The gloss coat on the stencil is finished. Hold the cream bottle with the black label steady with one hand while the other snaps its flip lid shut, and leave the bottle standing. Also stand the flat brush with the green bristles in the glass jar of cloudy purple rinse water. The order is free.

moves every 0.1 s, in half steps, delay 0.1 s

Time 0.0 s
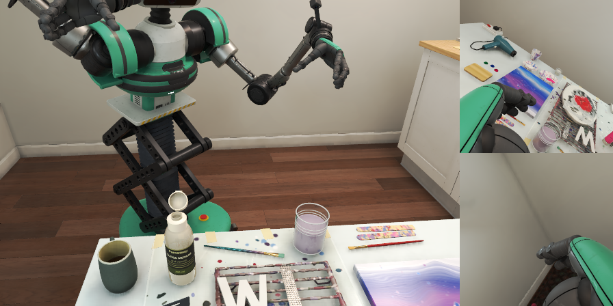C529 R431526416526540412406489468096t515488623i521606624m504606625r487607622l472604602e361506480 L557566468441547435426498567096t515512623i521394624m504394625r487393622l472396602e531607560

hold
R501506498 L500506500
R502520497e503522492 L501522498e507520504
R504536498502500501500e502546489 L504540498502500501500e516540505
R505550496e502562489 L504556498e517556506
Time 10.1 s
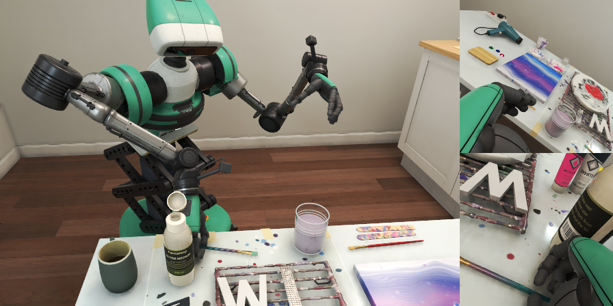C529 R484650395526597495482500402003t517533606i519558608m506543574r490540566l478539560e405557426 L557591468441547435425498566096t515512623i521394624m504394625r487393622l472396602e543636561

Rt500504500i501495500
Rt500504500i501495500
Rt500503500
R499502502t500499500i500499499
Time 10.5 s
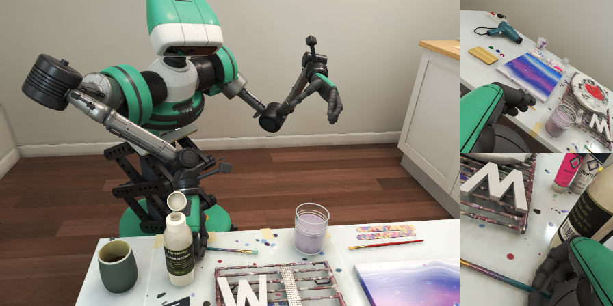C529 R484650395526597495482500402000t518537607i519552609m506543574r490540566l478539560e405557426 L557591468441547435425498567096t515512623i521394624m504394625r487393622l472396602e543636561

Rt500501498i500497497r500500499l500500499
Rt500502498i500496497m500500497r500500497l501500497
R500500500
Rt500504498i501495498m500500497r500500497
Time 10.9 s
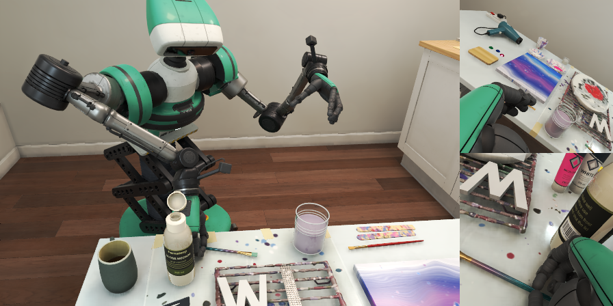C529 R484650395526597495482500402000t518536606i519552607m506544572r490540565l479539558e405557425 L557591468441547435425498567096t515512623i521394624m504394625r487393622l472396602e543636561

Rt500505498m500500497r500500497l501500497
Rt500503499i500497499m500500497
Rm500500497r500500497
R500496500m500500497r500501498l500501499
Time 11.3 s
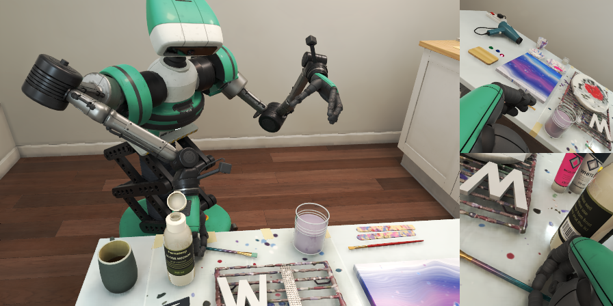C529 R484650395526597495482500402000t518536606i519551608m506544569r490540561l479539555e405557426 L557591468441547435425498567096t515512623i521394624m504394625r487393622l472396602e543636561

R500488500
R503474502499498502500
R511458509498496503500
R521440516494490506500
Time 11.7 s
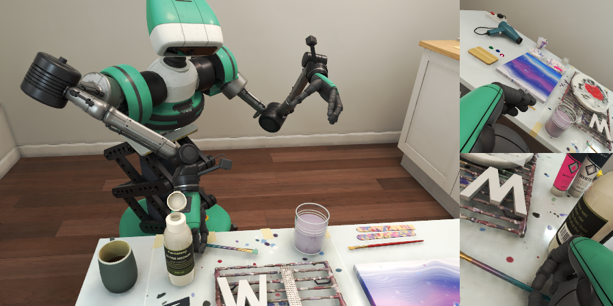C529 R485645396525597495484499401000t518536606i519551608m506544566r490541560l479540554e405555427 L557591468441547435425498567096t515512623i521394624m504394625r487393622l472396602e543636561

R534422517488484511500
R543414518485478516500e516472515
R545418514484474518500e516484508
R543428506483474520500i501497498m500500501e515494502
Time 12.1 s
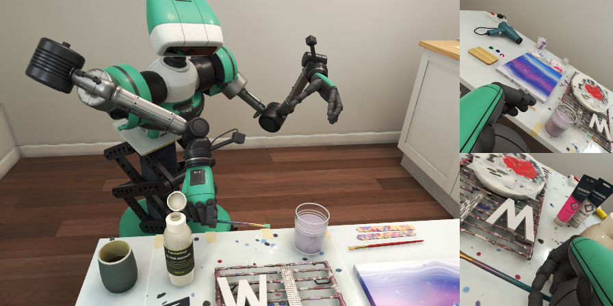C529 R492630399517598489497490401000t518536606i519551608m506544566r490541560l479540554e407549430 L557591469441547435425498567096t515512623i521394624m504394625r487393622l472396602e543636561

R541436502481472519500r500501499e517502496
R539446501481472519500e515506495
R539448498481472519500m500501500e517502496
R536454499481474519500e519504496
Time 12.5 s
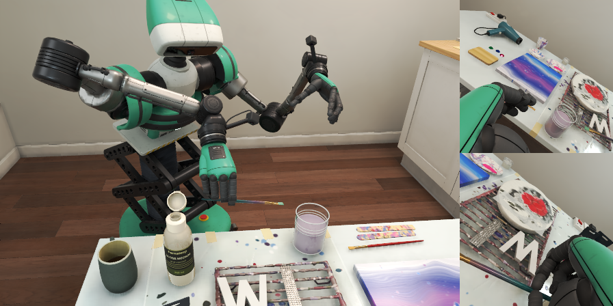C529 R500617399506597478519477405000t518536606i520551608m506544567r490542559l479540554e410549430 L557591468441547435425498567096t515512623i521394624m504394625r487393622l472396602e543636561

R535454496482474517500e517504496
R534460495481474519500e517506496
R535462494481472519500e517500499
R535462494481472519500e515502498
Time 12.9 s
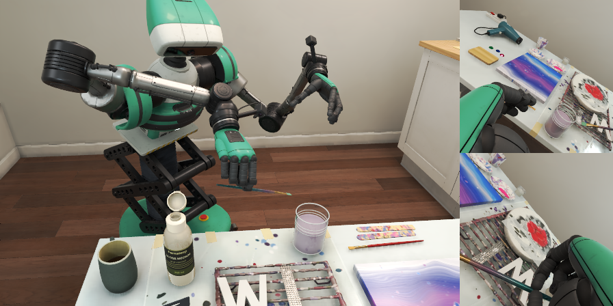C529 R508608398498594465541469414000t518536606i520551608m506545567r490542559l479540554e414550429 L557591468441547435425498566096t515512623i521394624m504394625r487393622l472396602e543637561

R535462494482472517500e514504497
R533470493482474517500e514506497
R533470493481474519500t500504498m500500499l500501499e515508495
R533472493481472519500i500496497m500500498r499501498e512506496
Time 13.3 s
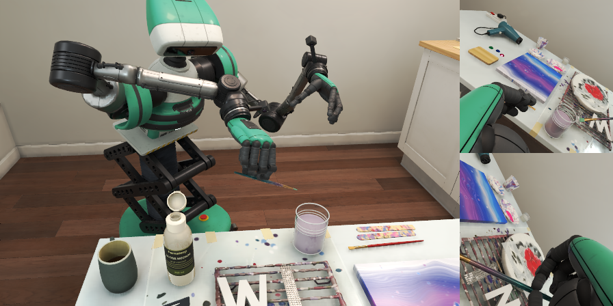C529 R515600395494588452561466429000t518536606i520551608m506545567r490542559l479540554e418550429 L557591468441547435425498566096t515512623i521394624m504394625r487393622l472396602e543636561

R532470490481472519500t501505498i501495497m500500497l500501498e510508495
R531474491481472519500t501506497r500501498e511512493
R532478490482472517500i501494496l500501498e511508498
R534478488482472517500t500507497m500500499r500500499e512498503
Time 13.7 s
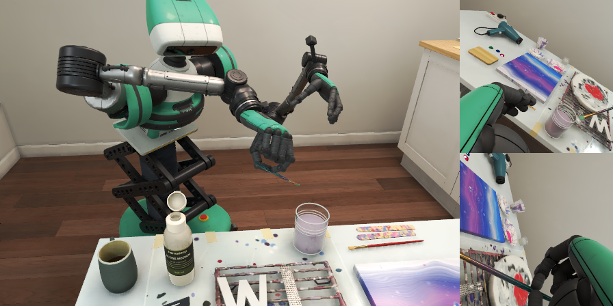C529 R522594393492579439579468448000t518537606i520551608m506545564r490543557l478541552e421552428 L557591468441547435425498566096t515512623i521394624m504394625r487393622l472396602e543636561

R532478490481474519500e514496504
R532478490479474518500
R534486488482472517500
R535490486482472517500
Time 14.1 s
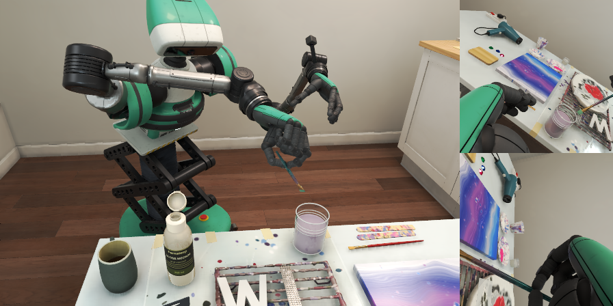C529 R531589390496568427593475472000t518537606i519551608m506545563r490543556l478542551e425551429 L557591469441547435425498567096t515512623i521394624m504394625r487393622l472396602e543636561

R536492487481472519500
R538498489481474519500
R540508490485476516500
R534512491488480511500
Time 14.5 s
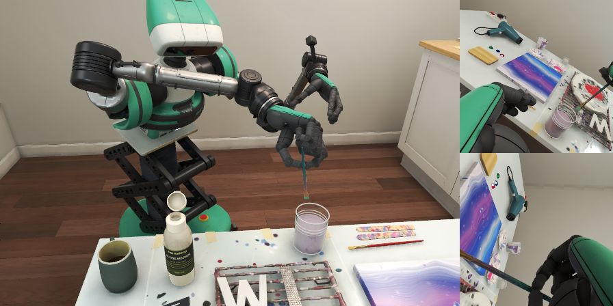C529 R538589387501559419598485491000t518537606i519551608m506545563r490543556l478542551e429551430 L557591468441547435425498566096t515512623i521394624m504394625r487393622l472396602e543636561

R519506496492490505500
R506502499497496501500t500505498r500501499
Rt500503499i501496498
Ri501497498m500500501r500500501l501499501
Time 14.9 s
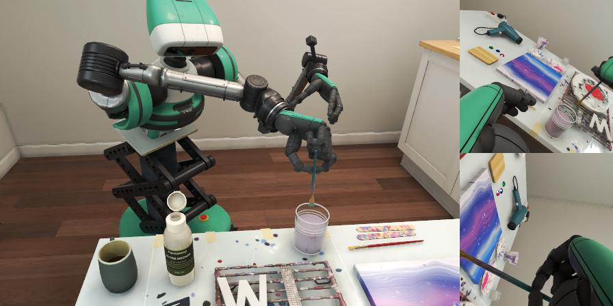C529 R542590386505555417599488498000t518537606i519551608m506545563r490543556l478542551e432551430 L557591468441547435425498567096t515512623i521394624m504394625r487393622l472396602e543636561

Rm500500502r500499502l501499502
Rm500500503r500499503
R504518505l500499502e504512493
R508540510e510524488
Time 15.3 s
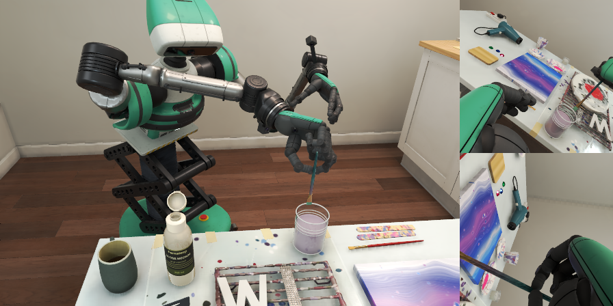C529 R542590386505555417599488498000t518537606i520551608m506545565r490542558l479541553e432551430 L557591468441547435425498567096t515512623i521394624m504394625r487393622l472396602e543636561

R510556511e516530486
R507562511e514526490
R505564515e514526490
R503562514e514528490
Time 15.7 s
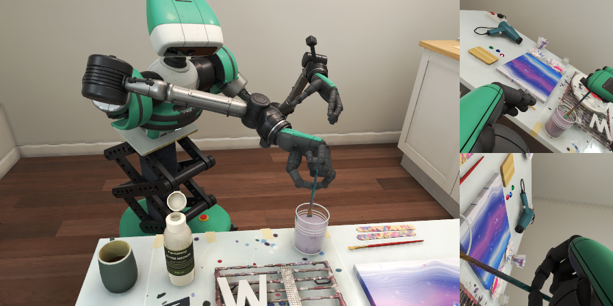C529 R544604389505555417599488498000t518537606i520551608m506545566r490542559l478540554e435558427 L557591468441547435425498567096t515512623i521394624m504394625r487393622l472396602e543637561

R503558514500500500500e514530490
R504560512e514532490
R504544509e511524493
R500532507e504520493
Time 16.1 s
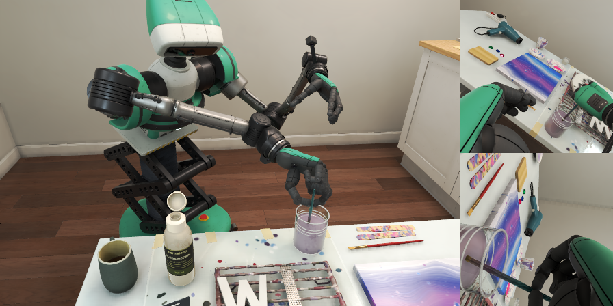C529 R545615391505555417599488498000t518537606i520551608m506545566r490542559l478540554e437563425 L557591468441547435425498567096t515512623i521394624m504394625r487393622l472396602e543637561

R500516504
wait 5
R499498502
hold
hold
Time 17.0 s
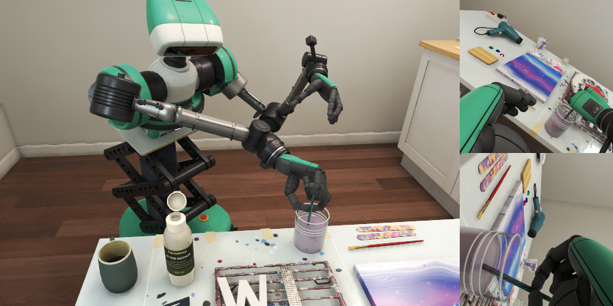C529 R545618392505555417599488498000t518537606i520551608m506545566r490542559l478540554e438566425 L557591468441547435425498567096t515512623i521394624m504394625r487393622l472396602e543636561

R499498502t500502499
Rt500501499i500499499
Rt500499500i500501500
R500498500t500499500
Rt500498500i500502500
